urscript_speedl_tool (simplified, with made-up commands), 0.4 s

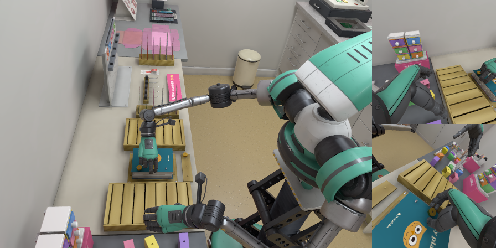R -59 964 825, 1 100 0, 15 0 -99, 28, tips 15 26 124, 24 69 126, 6 69 125, -10 40 66, -21 39 59. L 6 830 526, -10 83 55, 99 1 16, 96, tips 15 12 123, 21 -106 124, 4 -106 125, -13 -107 122, -28 -104 102. Base. Camera 1001, 6 65 75, 100 -9 0

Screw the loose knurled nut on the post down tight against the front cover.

right: speedl(in_tool([-0.001, -0.002, 0.006, 0.00, 0.00, 0.00]), a=5)
right: rq_move(180)
right: set_thumb([0.000, 0.000, 0.000])
right: set_index([0.000, 0.000, 0.000])
right: set_middle([0.000, 0.000, 0.000])
right: set_ring([0.000, 0.000, 0.000])
right: set_little([0.000, 0.000, 0.000])
left: speedl(in_tool([0.000, 0.000, 0.000, 0.00, 0.00, 0.00]), a=5)
left: rq_move(0)
left: set_thumb([0.000, 0.000, 0.000])
left: set_index([0.000, 0.000, 0.000])
left: set_middle([0.000, 0.000, 0.000])
left: set_ring([0.000, 0.000, 0.000])
left: set_little([0.000, 0.000, 0.000])
set_base([0.000, 0.000, 0.000])
